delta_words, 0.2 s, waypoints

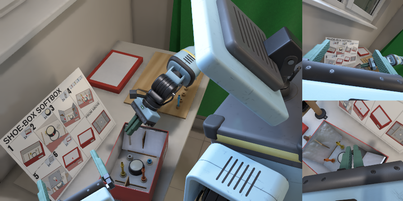R -78 868 758, -60 73 -32, -47 -1 88, 6. L -169 555 373, -45 7 89, 86 -24 45, 110. Base. Camera 1027, 0 69 73, 100 0 0

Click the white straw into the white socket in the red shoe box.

R left 4 down 38 near 7 ccw 1 close 6 L right 0 B500500500
